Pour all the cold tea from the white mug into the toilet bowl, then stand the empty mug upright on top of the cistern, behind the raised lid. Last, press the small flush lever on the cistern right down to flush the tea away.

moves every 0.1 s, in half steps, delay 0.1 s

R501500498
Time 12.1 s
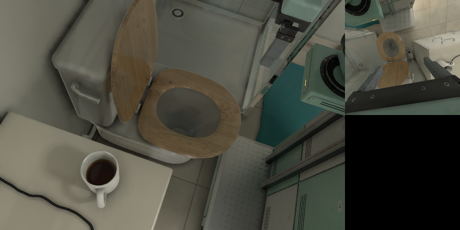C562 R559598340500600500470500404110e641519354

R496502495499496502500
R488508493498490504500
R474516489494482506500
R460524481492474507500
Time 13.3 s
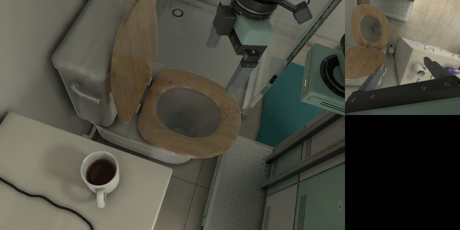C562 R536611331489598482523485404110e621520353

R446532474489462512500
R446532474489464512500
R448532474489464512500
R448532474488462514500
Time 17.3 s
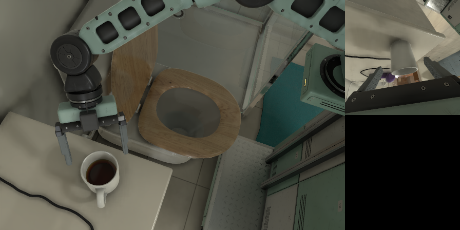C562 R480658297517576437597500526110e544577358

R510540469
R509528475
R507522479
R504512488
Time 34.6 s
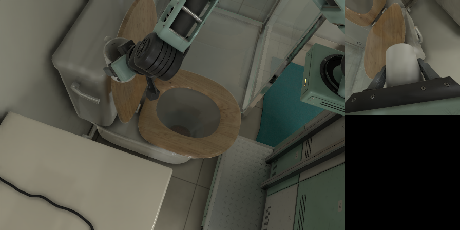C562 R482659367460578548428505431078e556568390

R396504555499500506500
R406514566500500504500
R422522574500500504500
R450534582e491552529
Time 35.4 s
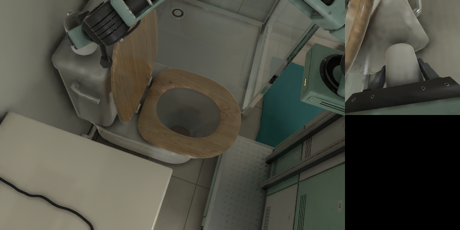C562 R455668393457577547427500432078e550585396

R503528504
R503514499
R501506498500500500500
hold
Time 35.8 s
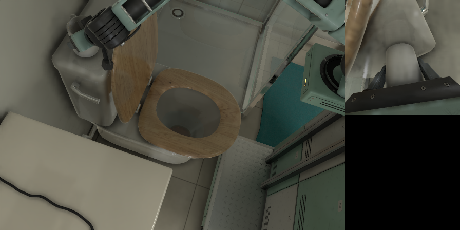C562 R455674394456576548427500432078e549588396

hold
hold
hold
hold
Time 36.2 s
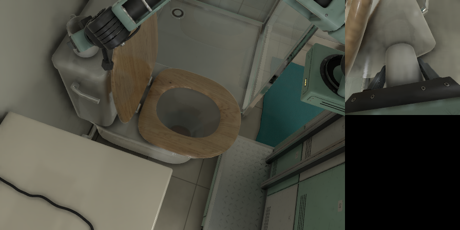C562 R455674394456576548426500432078e549589396

hold
hold
hold
hold
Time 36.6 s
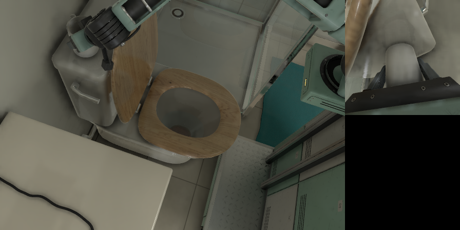C562 R455674394456576548426500432078e549589396

hold
hold
hold
hold
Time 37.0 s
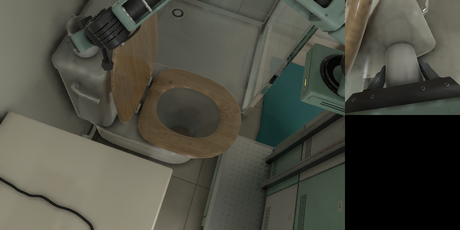C562 R455674394456576548426500432078e549589396

hold
hold
hold
hold
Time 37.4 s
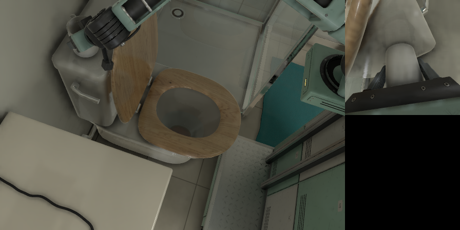C562 R455674394456576548426500432078e549589396

hold
hold
hold
hold
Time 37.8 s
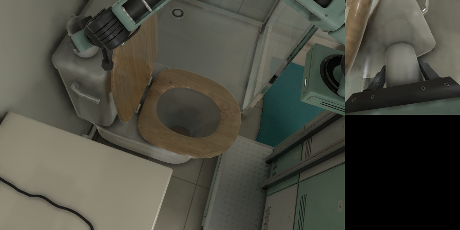C562 R455674394456576548426500432078e549589396

hold
hold
hold
hold
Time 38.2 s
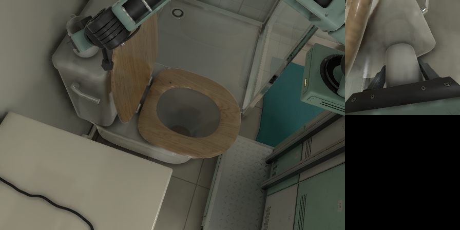C562 R455674394456576548426500432078e549589396

hold
hold
hold
hold
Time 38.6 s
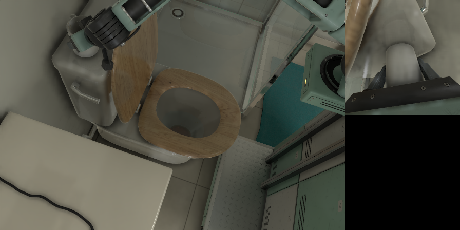C562 R455674394456576548426500432078e549589396

hold
hold
hold
R504506497
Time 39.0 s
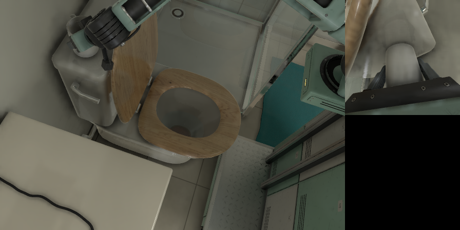C562 R455674394456576548426500432078e549589396

hold
R504506497498500499525
hold
hold
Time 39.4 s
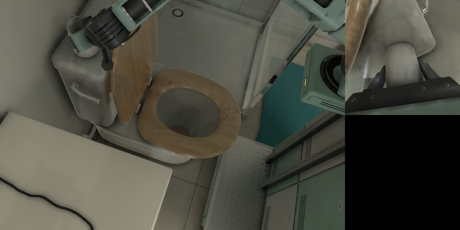C562 R455674394456576548426500432078e549588396

hold
R501502498
hold
R504496497
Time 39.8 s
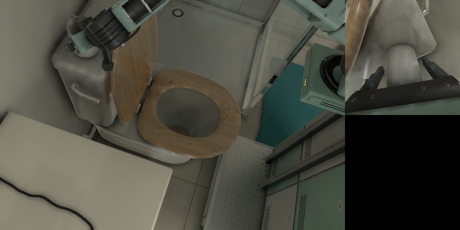C562 R455675394456576547426500432103e549589396

R508486493
R515472485
R524452472
R535436460503498499500
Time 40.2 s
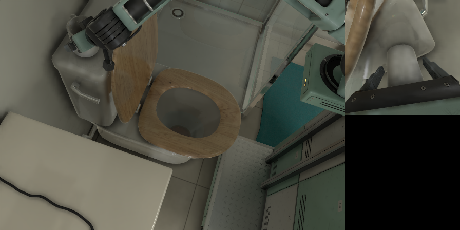C562 R456673393456577547426500432103e550587396

R541432445509492496500
R540444433515486492500
R531466428520478488500e498470465
R524486434525474486500e488488462
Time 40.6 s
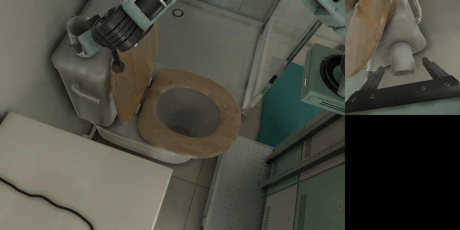C562 R463661384455575549430505429103e553576393

R518500437526472485500
R518502437529472484500
R519500435527472483500
R518500437526472485500
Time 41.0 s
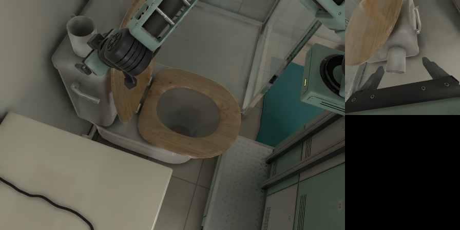C562 R467660371453571553445524420103e551574385

R515502442526472485500
R512508448528470486500
R508514459528472486500
R505518469526472485460
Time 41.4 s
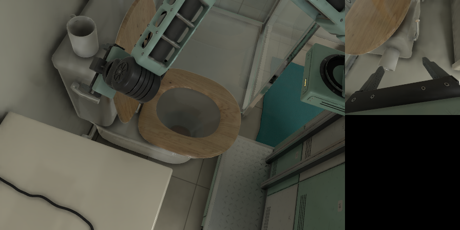C562 R469661360450566556465544417103e548573376

R500522482526472485460
R498526492526470485460
R495530497528470486500
R493532501528472486460
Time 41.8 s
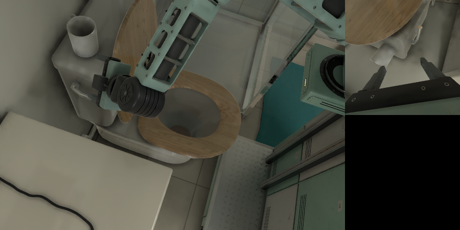C562 R469666356445561558486561422077e546575371

R492532502526472485460
R493532505527472483460e489524494
R494530503526470485460
R493534501526470485500
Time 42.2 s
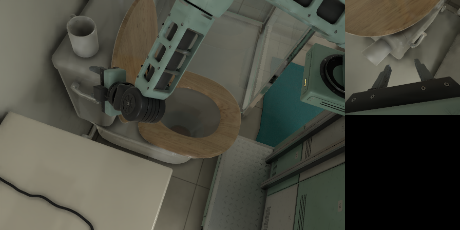C562 R468672356441556557507575434063e544579368

R493532501528472486460
R492534502528472486500
R493538505526472485500
R491548504525472486500
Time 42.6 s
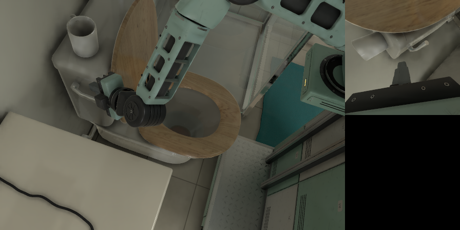C562 R466679357435552556527584453000e542584365

R491566504519480490500
R493584505513488493500e481570492
R494582506e483574498
R497572505
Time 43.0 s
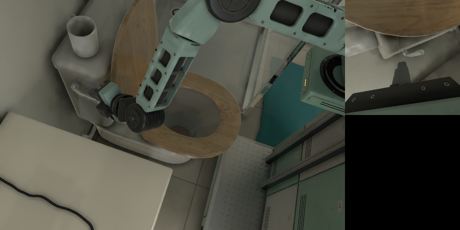C562 R464692358431550553539587469000e539593363

R498558504
R497552501
R494546503
R489542503500498500500
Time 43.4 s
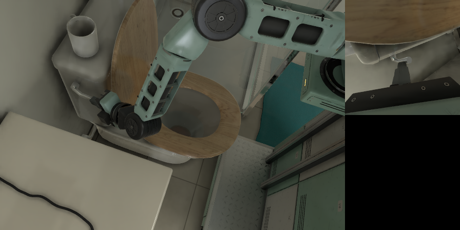C562 R463704359431550553540587470000e537604362

R486536504
R486528504
R491518504
hold
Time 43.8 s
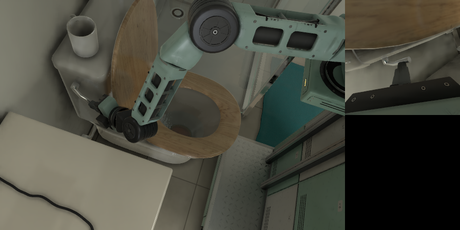C562 R461712360431550552540587470000e536612361

hold
R500498500
hold
hold
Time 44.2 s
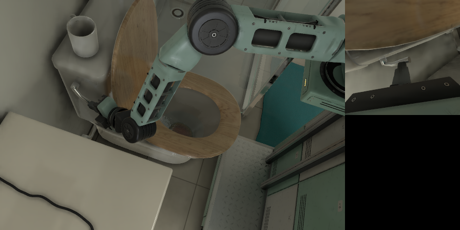C562 R460713360431550552540587470000e536613360

R497502501
R495504502
R495504502
hold
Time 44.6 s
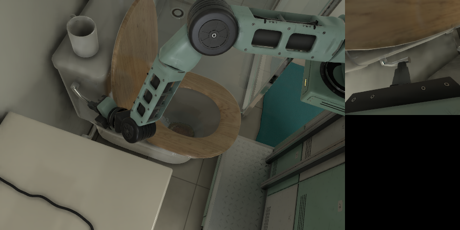C562 R460713360431550553540587470000e536613360

hold
hold
hold
hold
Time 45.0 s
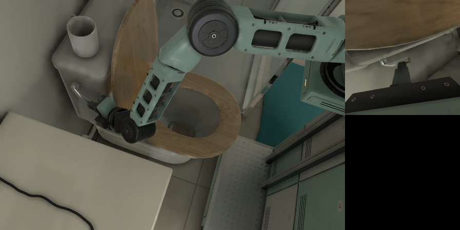C562 R460713360431550553540587470000e536613360

hold
hold
hold
hold
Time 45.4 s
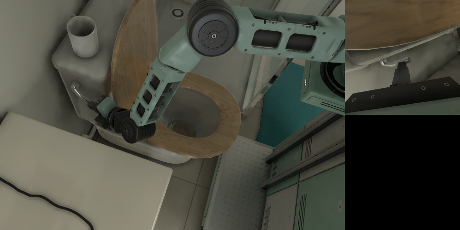C562 R460713360431550553540587470000e536613360

hold
hold
hold
hold
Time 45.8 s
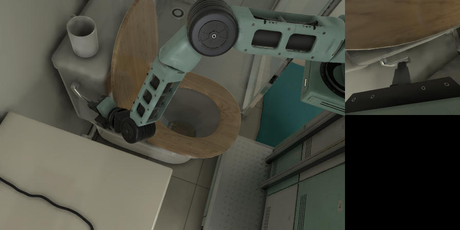C562 R460713360431550553540587470000e536613360

hold
hold
hold
hold
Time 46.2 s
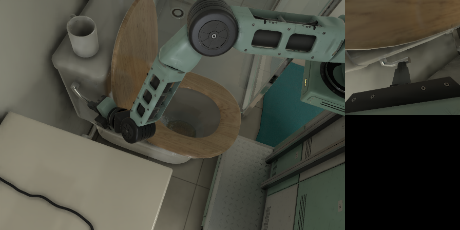C562 R460713360431550553540587470000e536613360

hold
hold
hold
hold
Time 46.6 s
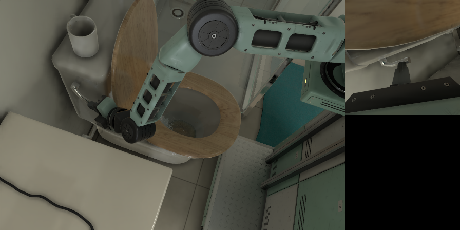C562 R460713360431550553540587470000e536613360

hold
hold
hold
hold
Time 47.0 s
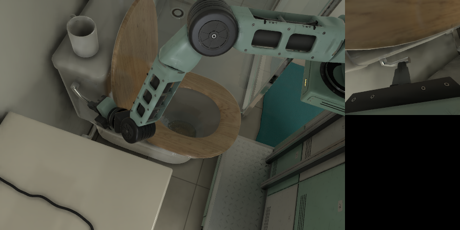C562 R460713360431550553540587470000e536613360

hold
hold
hold
hold
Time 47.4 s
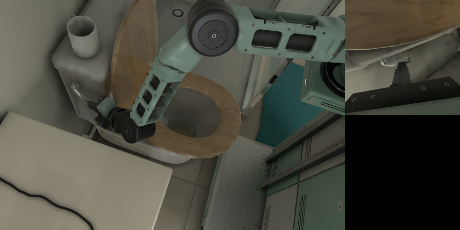C562 R460713360431550553540587470000e536613360

hold
hold
hold
hold
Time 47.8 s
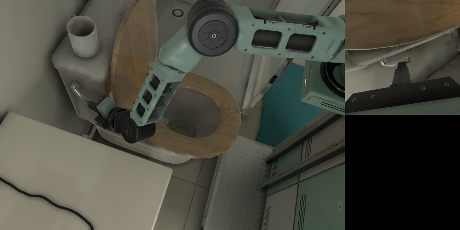C562 R460713360431550553540587470000e536613360

hold
hold
hold
hold
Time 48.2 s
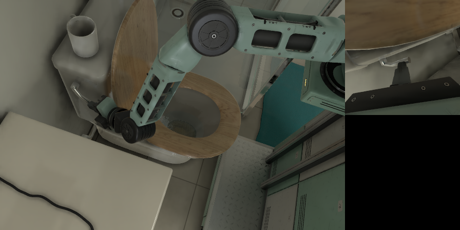C562 R460713360431550553540587470000e536613360

hold
hold
hold
hold
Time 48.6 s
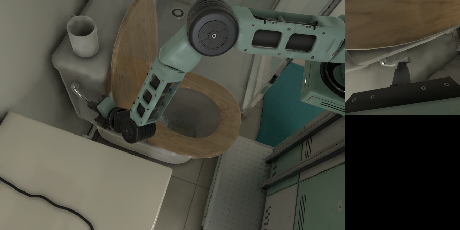C562 R460713360431550553540587470000e536613360

hold
hold
hold
hold
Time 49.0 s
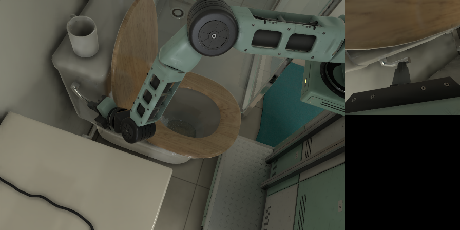C562 R460713360431550553540587470000e536613360

hold
hold
hold
hold
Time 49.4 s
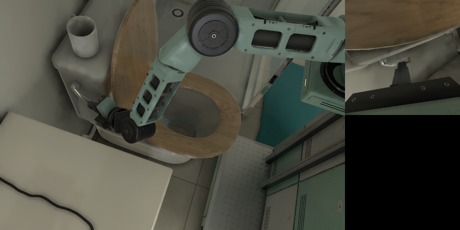C562 R460713360431550553540587470000e536613360

hold
hold
hold
hold
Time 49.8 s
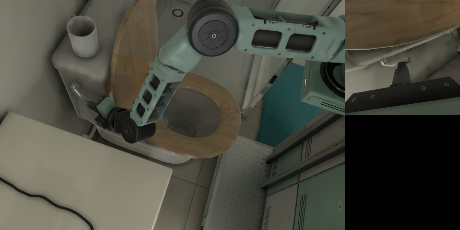C562 R460713360431550553540587470000e536613360

hold
hold
hold
hold
